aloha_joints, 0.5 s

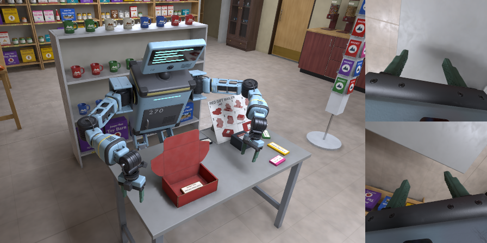R joints 111 46 -88 74 86 -86 -106, 602 -347 123, 0 0 -100, 71 71 0, 74. L joints 128 54 -114 88 104 -68 -52, 555 343 120, 3 -16 -99, -99 -15 0, 74. Torso joints 393. Base. Camera 1467 -546 1014, -78 39 -49, 43 90 4
[2.225, 0.946, -1.994, 1.536, 1.812, -1.187, -0.907, 0.67, 1.940, 0.796, -1.537, 1.298, 1.506, -1.500, -1.854, 0.68, 0.393, 0.000, 0.000, 0.000]

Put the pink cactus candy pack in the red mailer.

[2.219, 1.082, -2.008, 1.281, 1.853, -1.267, -1.264, 0.67, 1.948, 0.797, -1.535, 1.302, 1.507, -1.506, -1.852, 0.68, 0.390, 0.000, 0.000, 0.000]
